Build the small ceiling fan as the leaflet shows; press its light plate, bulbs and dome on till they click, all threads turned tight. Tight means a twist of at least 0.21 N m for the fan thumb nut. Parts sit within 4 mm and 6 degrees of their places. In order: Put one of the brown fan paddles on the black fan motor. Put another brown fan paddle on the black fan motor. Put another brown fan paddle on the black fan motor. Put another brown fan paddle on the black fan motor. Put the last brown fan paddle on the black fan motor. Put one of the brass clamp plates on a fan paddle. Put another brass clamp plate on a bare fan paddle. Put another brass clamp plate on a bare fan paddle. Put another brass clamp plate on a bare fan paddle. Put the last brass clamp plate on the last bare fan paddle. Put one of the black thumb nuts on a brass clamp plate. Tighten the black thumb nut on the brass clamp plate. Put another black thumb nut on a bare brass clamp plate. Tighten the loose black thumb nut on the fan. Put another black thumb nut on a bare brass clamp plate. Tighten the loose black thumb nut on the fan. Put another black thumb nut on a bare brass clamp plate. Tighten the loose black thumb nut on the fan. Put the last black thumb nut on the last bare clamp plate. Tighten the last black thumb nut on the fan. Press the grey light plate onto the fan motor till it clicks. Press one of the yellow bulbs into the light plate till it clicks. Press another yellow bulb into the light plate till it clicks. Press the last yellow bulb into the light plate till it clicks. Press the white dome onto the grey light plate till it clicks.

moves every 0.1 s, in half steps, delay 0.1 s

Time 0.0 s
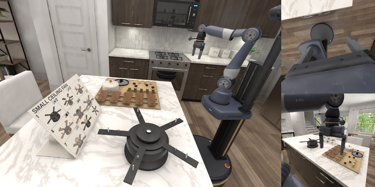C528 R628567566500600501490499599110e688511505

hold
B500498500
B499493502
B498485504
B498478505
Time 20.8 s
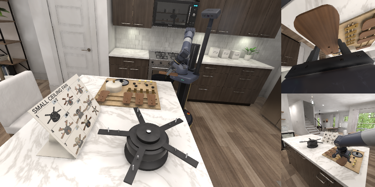C528 R571612569450586509482499402063e627522635

B490545468
B490540471
B492534475
B493529479
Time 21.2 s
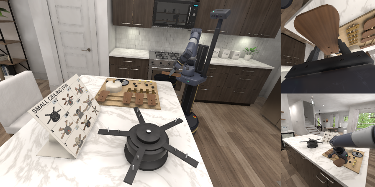C528 R578613568451586514472499404063e640522627

B494524483
B496518488
B498511492
hold
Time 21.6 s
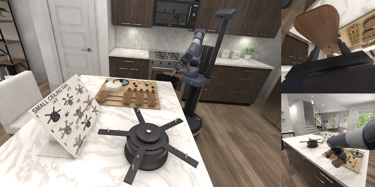C528 R581612566452586516467499406063e647522623

B500502499
B502505499
B505509498
B508514498
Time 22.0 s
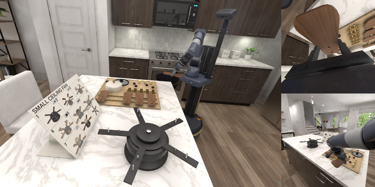C528 R581612566452586516466499406063e647522621

B510518497
B512522496
B515525495
B517529494
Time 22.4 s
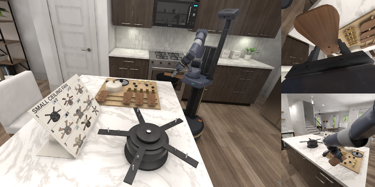C528 R582612558452586517465499406063e648522613

B519533493
B521536493
B523540493
B525543492
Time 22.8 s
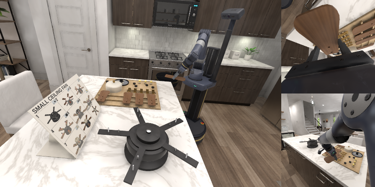C528 R582612544453586518464499407063e649522598

B527546491
B528549490
B529552490
B531554489
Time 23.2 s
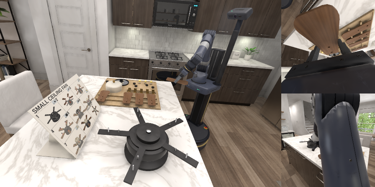C528 R582612524453586519461499408063e651522576

B533556489
B534558489
B535560488
B536562488
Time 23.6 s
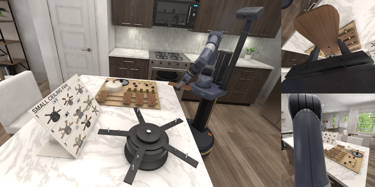C528 R581612500454586521458499409063e652522549

B537563488
B537563488
B537564487
B538565487
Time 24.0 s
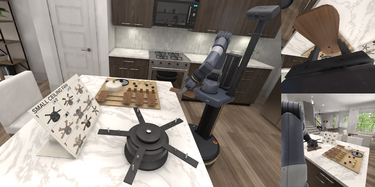C528 R579613472454586523455499411063e652522519

B538565487
B538566487
B538565487
B537564488
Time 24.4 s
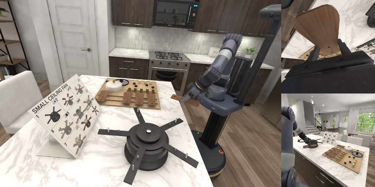C528 R576613444455586524451499413063e650522488

B536563488
B536563488
B536561488
B535559489
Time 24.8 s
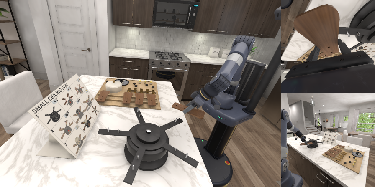C528 R572612417456586526448499415063e648522458

B533557489
B532555489
B531553489
B529550490
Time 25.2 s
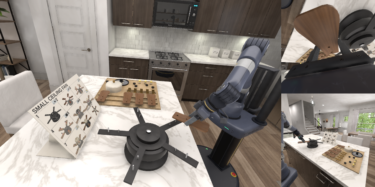C528 R568612392457586527445499416063e645522430

B527547491
B525544492
B523540492
B522537493
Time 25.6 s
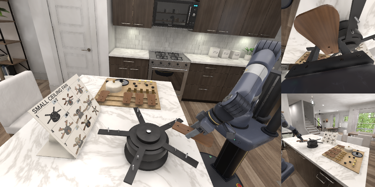C528 R563613371458586529443499418063e642522408

B520535493
B517531494
B515527495
B513523496
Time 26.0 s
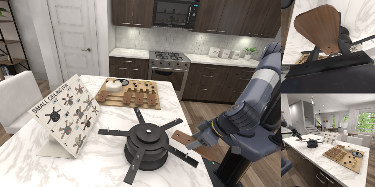C528 R560613356459586530441500419063e639522391

B511519496
B509515497
B506511498
B504507499
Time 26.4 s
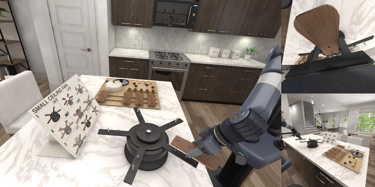C528 R557613348459586530440499420063e637522382

hold
hold
R501498503
hold
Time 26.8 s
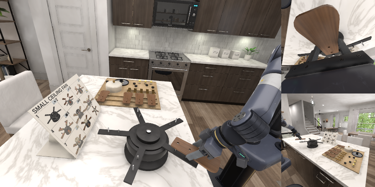C528 R557613346459586530440499420063e637522380

hold
R488498514
R473498524500502500500
R462500532
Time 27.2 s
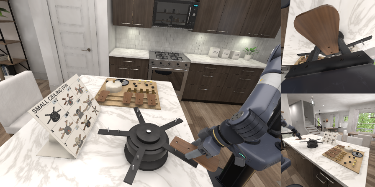C528 R555612348459586530440499420063e636522380

R461502533500502500500
R467502530
R477500521
R489498512
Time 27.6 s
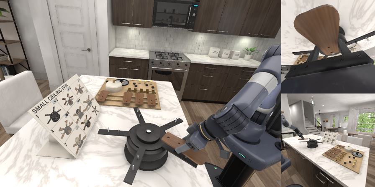C528 R548613354460586531439500421063e632524382

hold
hold
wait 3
R513502493
R527506485
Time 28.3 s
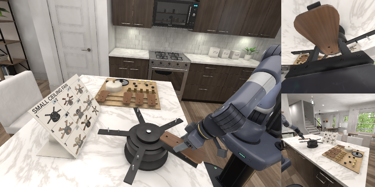C528 R547613355460586531439499421063e632524382

R531508481
R531508481
R530510482498502499500
R527508485
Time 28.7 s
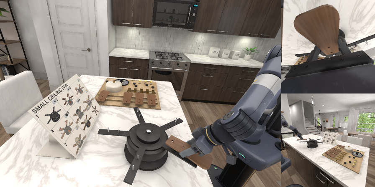C528 R553615350460586531439499421063e634523380

R519508490
R515510494
R507512499
R502512501
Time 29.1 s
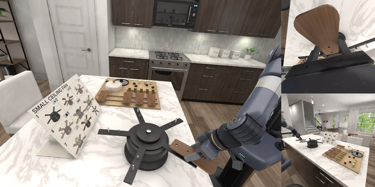C528 R557617347460586530438499421063e635523379

R501508503
R501506503
R501504503
hold
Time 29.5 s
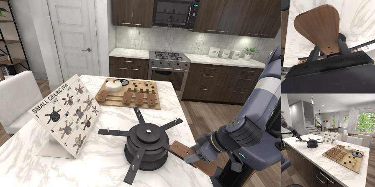C528 R557620347460586530438499421063e634524378

R502500501
hold
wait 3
R501510503
R501522503
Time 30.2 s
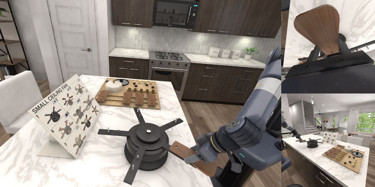C528 R557620347460586530438499421063e634524378

R502522501
R502516501
R502510501
R502506501
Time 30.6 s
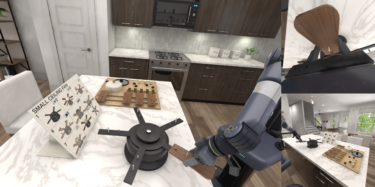C528 R557625347460586531438499421063e633526377

hold
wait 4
R502500501500500500513
hold
hold
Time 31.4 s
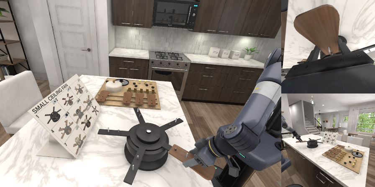C528 R557625347460586530438499421063e632526376

hold
R501478503
R501442503
R495424518494512503508
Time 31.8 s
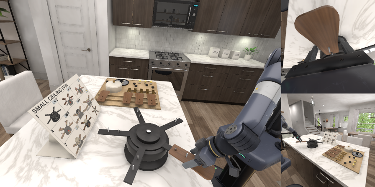C528 R557624347460586531438499421076e633525377

R484436546486532508500
R471456578477554513500
R463476601471574516500
R458488614467586518500
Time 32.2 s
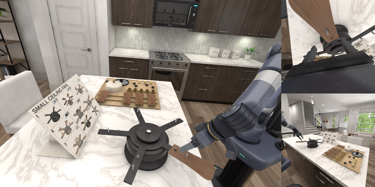C528 R554611356462587531423488438084e636521385

R456496617468590521500
R455498619470592522500
R456498617472592521500
R457498616474590522500
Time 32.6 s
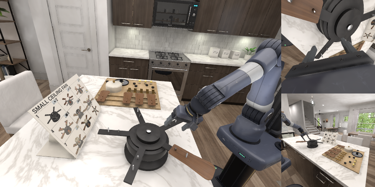C528 R545609381470590532406467503084e633520394

R455500615476592523500
R454502616477592521500
R455504615479590522500
R457514616483592523500
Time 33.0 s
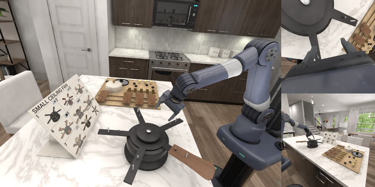C528 R535610407477592533438460567084e625522402

R460528610485590524500
R458538609486588525500
R458540609487588523500
R458540609489588524500
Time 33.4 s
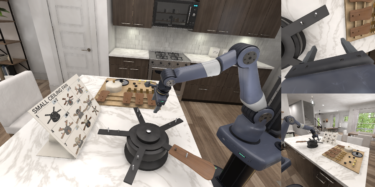C528 R526615432484593535502465594084e614529411

R459540608492588523500
R459542608494588524500
R459542608494588524500
R459544608495588525500
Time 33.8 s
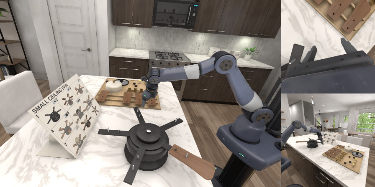C528 R517625455492593536565477573084e601542421

R462548602498582524500
R467550589500572521500
R472546571502558517500
R481538551502542513500
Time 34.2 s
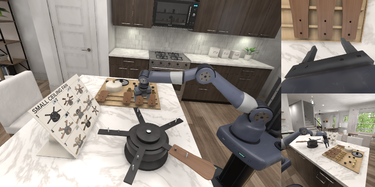C528 R510635478499593536597493521084e590563433

R489528533502528508500
R494518519502516505500
hold
hold
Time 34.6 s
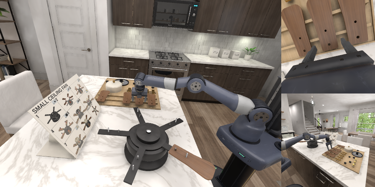C528 R507643486502593537600499497084e586578438

hold
hold
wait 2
R502496496
hold
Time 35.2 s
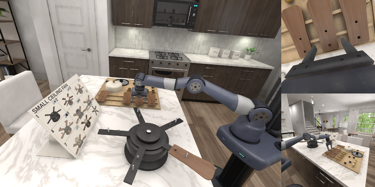C528 R507643486502593537600500497084e586578438

hold
hold
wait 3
R506502506
R508508511
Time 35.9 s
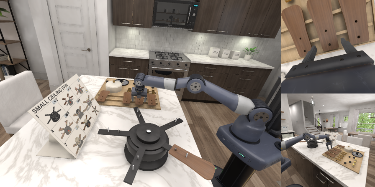C528 R506643486501593537600500497084e586578438

R508510511
R506512506
R504512502501500503500
R502510501
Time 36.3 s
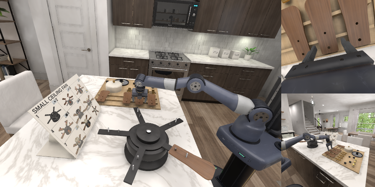C528 R508645488501593537600500497084e586577439

R503508499
R503506499
R501502498
hold
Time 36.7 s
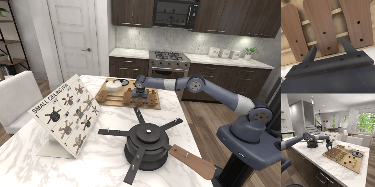C528 R508647488501593537600501497084e586577439

hold
R503498499500500500467
hold
hold
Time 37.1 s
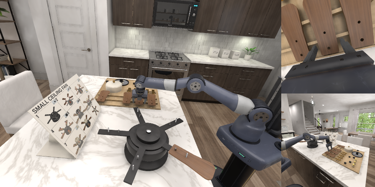C528 R507648488501593537600500497074e586578439

hold
hold
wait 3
R503480499
R504460497
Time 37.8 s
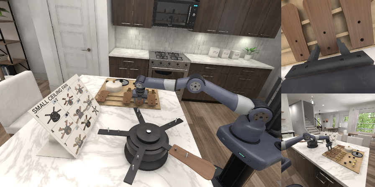C528 R507648488501593537600500497059e586578439

R502440483497492496500
R502432460495480493500
R502422430490464490500
R505420409487452486500
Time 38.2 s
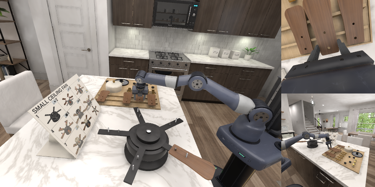C528 R507637484501593536600498504059e587572437

R503420395485444485500
R502426389485440485500
R503432387484438487500
R503440383483436489500
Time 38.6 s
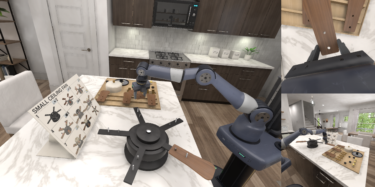C528 R507620462498597525589490544059e590559428

R504454377482432490500
R503468369483428493500
R502478368484428496500
R502480368483428498500
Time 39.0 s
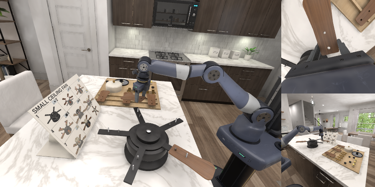C528 R506610435496599512555493583059e593552419

R502482368484426500500
R502484368485426503500
R502492368484426507500
R502500368485426510500
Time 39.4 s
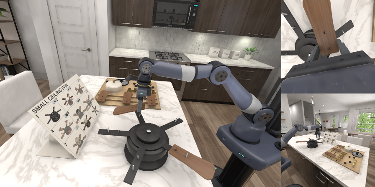C528 R505607406493600497503503600059e594550409

R502506368486426513500
R502512368488426514500
R502518368486428517500
R501520373487430520500
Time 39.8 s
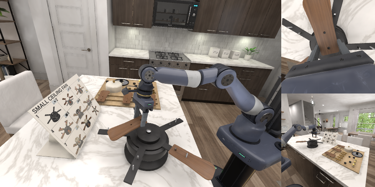C528 R505608377491598483448510585059e594551399

R501520386489438519500
R500518400490446518500
R499514427491460516500
R500508450493472512500
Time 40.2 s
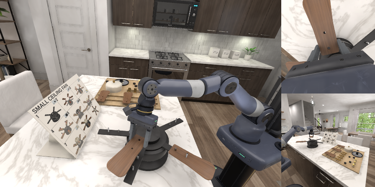C528 R504613351488595471414505551059e593556390

R502504467496482507500
R503502479497488505500
R501502489498492504500
R501498494499494502500
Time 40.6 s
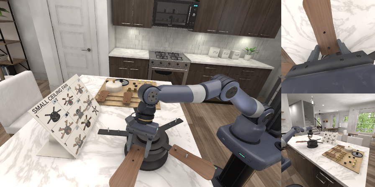C528 R504615343487593466407501536059e593558387

R502498496499498502500
hold
R502498501
hold
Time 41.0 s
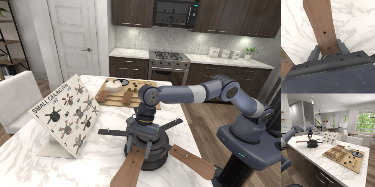C528 R504615342487593465406500534059e593558387

hold
hold
hold
R503498504
R502498505
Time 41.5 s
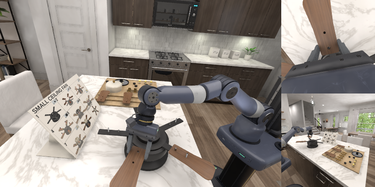C528 R504615341487593465406500534059e593559387

hold
hold
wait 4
R503508504
R504518505500498500500
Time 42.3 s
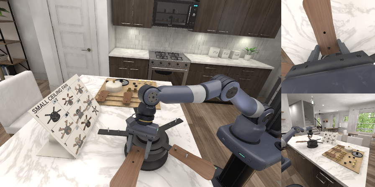C528 R504615342487593465406500534059e593559387

R504518505
R503514504
R501510503
R502506501
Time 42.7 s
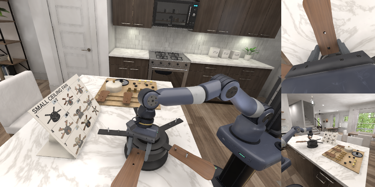C528 R504619342487593465406500534059e593558387

R502502501
R502502501
hold
hold
